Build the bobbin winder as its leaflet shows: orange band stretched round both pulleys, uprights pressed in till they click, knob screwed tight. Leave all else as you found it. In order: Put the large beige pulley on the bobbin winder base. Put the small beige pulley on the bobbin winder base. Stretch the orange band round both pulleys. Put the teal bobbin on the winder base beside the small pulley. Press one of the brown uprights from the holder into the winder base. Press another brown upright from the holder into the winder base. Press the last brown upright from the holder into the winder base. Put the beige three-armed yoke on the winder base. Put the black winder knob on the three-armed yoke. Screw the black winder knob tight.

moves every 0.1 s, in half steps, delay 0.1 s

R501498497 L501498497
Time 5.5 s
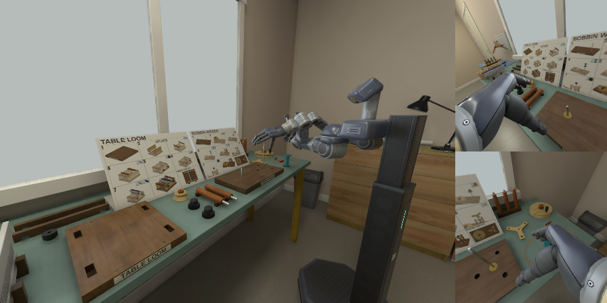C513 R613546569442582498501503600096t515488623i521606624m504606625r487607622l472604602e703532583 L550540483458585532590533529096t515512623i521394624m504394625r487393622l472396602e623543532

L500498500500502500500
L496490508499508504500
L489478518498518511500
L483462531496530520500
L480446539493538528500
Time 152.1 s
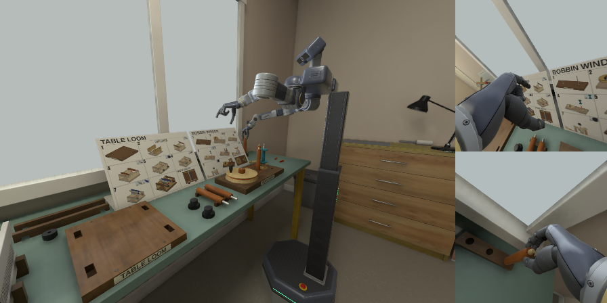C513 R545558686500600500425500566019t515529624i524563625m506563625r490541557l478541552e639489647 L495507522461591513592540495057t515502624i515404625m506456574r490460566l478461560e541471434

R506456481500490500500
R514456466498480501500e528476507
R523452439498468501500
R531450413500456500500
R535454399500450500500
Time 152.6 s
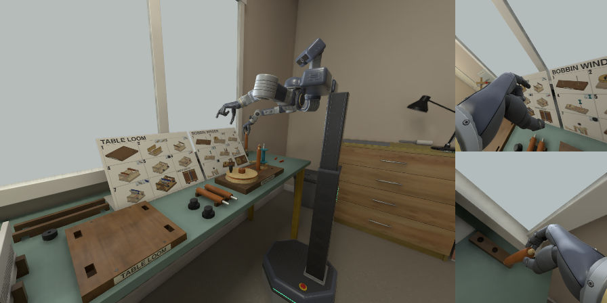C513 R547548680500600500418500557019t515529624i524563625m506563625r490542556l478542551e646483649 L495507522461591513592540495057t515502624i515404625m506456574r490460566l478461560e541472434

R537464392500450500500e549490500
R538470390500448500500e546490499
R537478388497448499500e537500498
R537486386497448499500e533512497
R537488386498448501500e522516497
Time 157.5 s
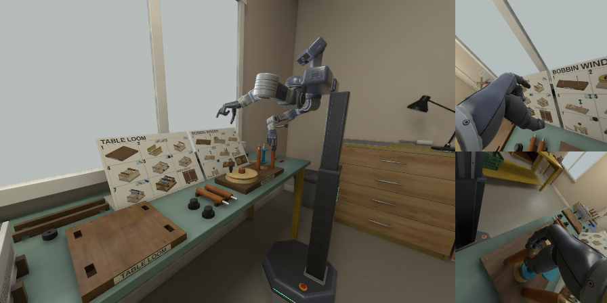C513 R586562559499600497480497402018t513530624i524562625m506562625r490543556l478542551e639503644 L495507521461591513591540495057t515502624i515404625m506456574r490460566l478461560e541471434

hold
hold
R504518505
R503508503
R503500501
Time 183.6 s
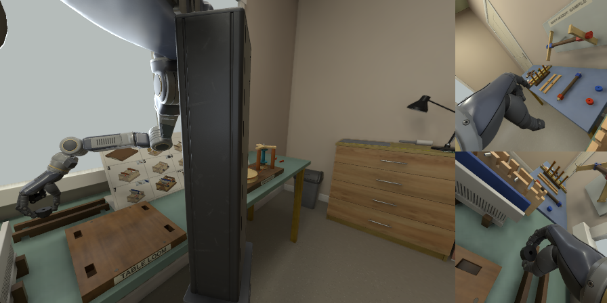C513 R343582379500600500434500425033t515522624i524569625m507570625r490542557l478541552e428525435 L343507269459591494585540536057t515502624i515404625m506456574r490460566l478461560e423472211

R502406499e483462519
R502418499e482466515
R502438499e486472509
R503458501e489480506
R503480501
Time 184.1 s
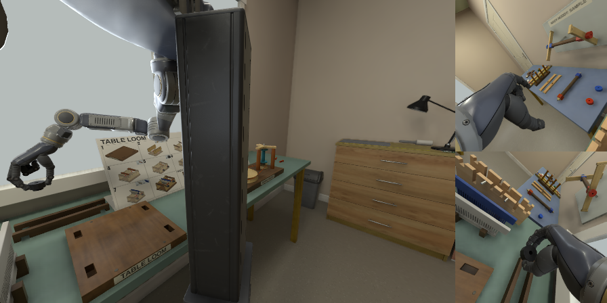C513 R343557379500600500434500425033t515522624i524569625m507570625r490543556l478542551e424516440 L343507269459591494585540536057t515502624i515404625m506456574r490460566l478461560e423471211

R503494501
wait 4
R503500501
hold
hold
hold
B498497499
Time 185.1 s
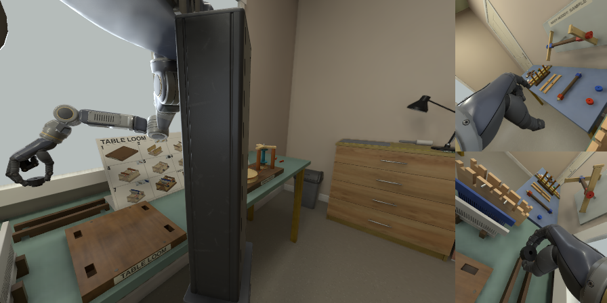C513 R343553379500600500434500425033t515522624i524569625m507570625r490543556l478542551e424514440 L343507269459591494585540536057t515502624i515404625m506456574r490460566l478461560e423472211

B495492496
B491487493
B488482490
B484476488
B481471485
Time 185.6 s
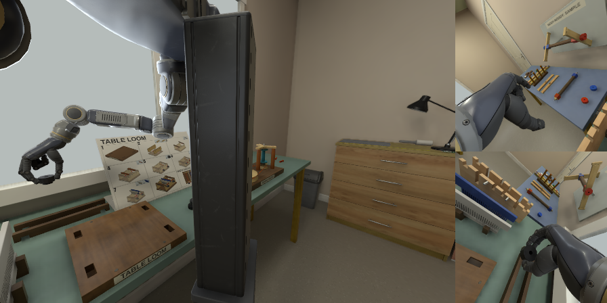C513 R348553386500600500432500426033t515522624i524569625m507570625r490543556l478542551e431515446 L346507276459591495585540534057t515502624i515404625m506456574r490460566l478461560e425471217

R505500502 B477467483
B475464480
B472460478
B469456477
B467452475
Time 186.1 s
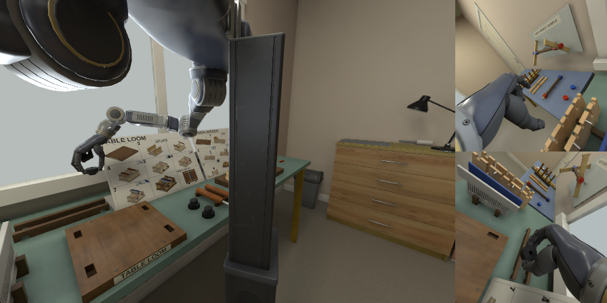C513 R369553411500600500427500431033t515522624i524569625m507570625r490543556l478542551e456515464 L359507301459591498587540528057t515502624i515404625m506456574r490460566l478461560e434471236

B465449473
B463447472
B462445471
B461444470
B460443469
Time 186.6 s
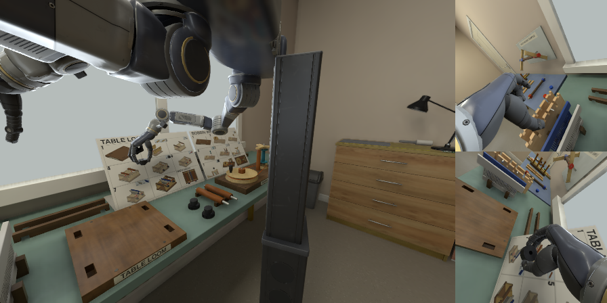C513 R404553445500600500421500439033t515522624i524569625m507570625r490543556l478542551e495515489 L383507337459591502590540518057t515502624i515404625m506456574r490460566l478461560e450471264

B459442469
B459442469
B460442470
B460443470
B461444470
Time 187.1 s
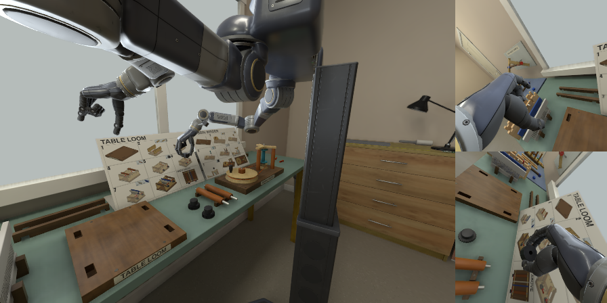C513 R448553479500600500414500449033t515522624i524569625m507570625r490543556l478542551e543515512 L414507375460591507591540507057t515502624i515404625m506456574r490460566l478461560e471472294

B462447471
B464449473
B466451474
B469454476
B471458477
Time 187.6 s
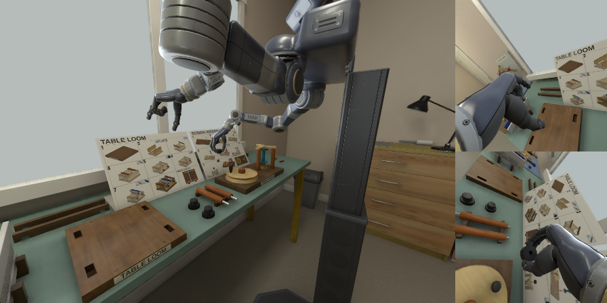C513 R491553505500600499409499459033t515522624i524569625m507570625r490543556l478542551e590515527 L446506405460591512592540497057t515502624i515404625m506456574r490460566l478461560e494471319

B474462479
B477466482
B480470485
B482474487
B486479489
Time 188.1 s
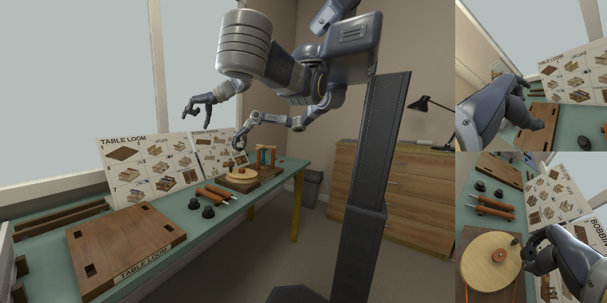C513 R522553521500600499406499466033t515522624i524569625m507570625r490543556l478542551e622515535 L470506425461591515591540490057t515502624i515404625m506456574r490460566l478461560e511472335

B490485492
B494490495
B497495497
hold
hold
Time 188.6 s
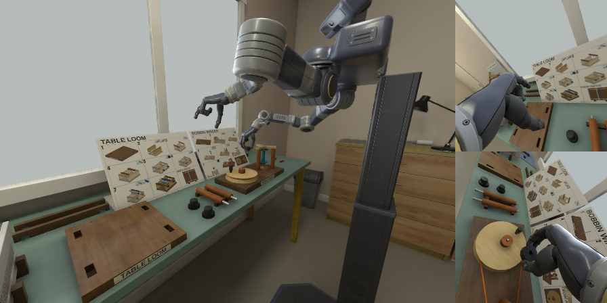C513 R534553526500600499405499469033t515522624i524569625m507570625r490543556l478542551e634515538 L479506431462591516591540488057t515502624i515404625m506456574r490460566l478461560e517472341

hold
hold
hold
hold
hold
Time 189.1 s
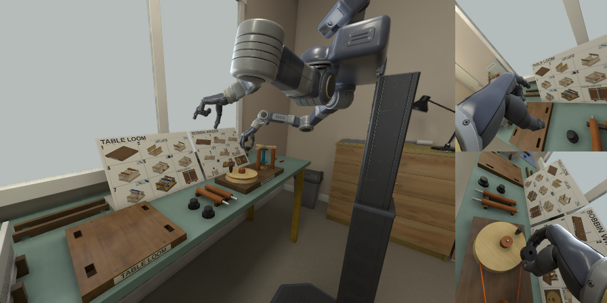C513 R534553526500600500405500469033t515522624i524569625m507570625r490543556l478542551e634515538 L478507431462591516591540488057t515502624i515404625m506456574r490460566l478461560e518472340

hold
hold
R514488510500494500500
R529476524500488500500
R548470541500482500500
